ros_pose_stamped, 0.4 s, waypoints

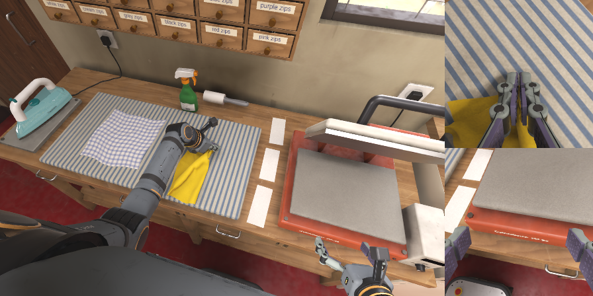R 325 -238 969, 77 17 -61, 19 -98 -4, 106. L 591 189 858, 46 -34 -82, -59 -81 0, 2. Camera 121 20 1589, 54 16 -83, 29 -96 0
right_pose: {position: {x: 0.3246, y: -0.2381, z: 0.9687}, orientation: {x: -0.895, y: -0.075, z: -0.436, w: 0.060}}
right_gripper: {position: 0.1060}
left_pose: {position: {x: 0.5915, y: 0.1889, z: 0.8580}, orientation: {x: 0.907, y: -0.295, z: 0.286, w: 0.095}}
left_gripper: {position: 0.0015}

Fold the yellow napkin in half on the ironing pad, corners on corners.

right_pose: {position: {x: 0.3246, y: -0.2380, z: 0.9687}, orientation: {x: -0.895, y: -0.075, z: -0.436, w: 0.060}}
left_pose: {position: {x: 0.6005, y: 0.1826, z: 0.8579}, orientation: {x: 0.907, y: -0.295, z: 0.287, w: 0.094}}
left_gripper: {position: 0.0003}
